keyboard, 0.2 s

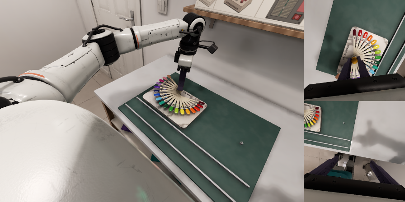R 286 200 1, 0 100 0, 73 0 -69, 128. L 136 404 487, 0 100 0, -29 0 -96, 24. Base. Camera 501, 0 72 69, 100 0 0

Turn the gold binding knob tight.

L> e26 x24
